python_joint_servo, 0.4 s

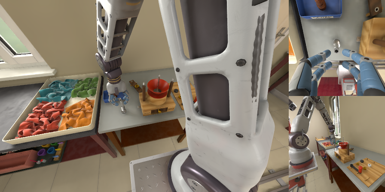R joints -30 23 119 0 38 119, 696 232 142, 0 -1 -100, 2 -100 1, 28, tips 18 -22 146, 18 22 147, -18 22 147, -18 -21 147. Torso joints 372. Camera 304 174 583, 67 -14 -73, -21 -98 0
arm.servo_j([-0.528, 0.402, 2.081, -0.007, 0.666, 2.083])
arm.gripper.move(0.028)
arm.move_thumb(0.018, -0.022, 0.146)
arm.move_index(0.018, 0.022, 0.147)
arm.move_middle(-0.018, 0.022, 0.147)
arm.move_ring(-0.018, -0.021, 0.147)
torso.move(0.372)

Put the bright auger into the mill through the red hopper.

arm.servo_j([-0.529, 0.430, 2.091, -0.007, 0.627, 2.084])
arm.gripper.move(0.015)
arm.move_thumb(0.018, -0.016, 0.146)
arm.move_index(0.018, 0.014, 0.147)
arm.move_middle(-0.018, 0.014, 0.147)
arm.move_ring(-0.018, -0.014, 0.147)
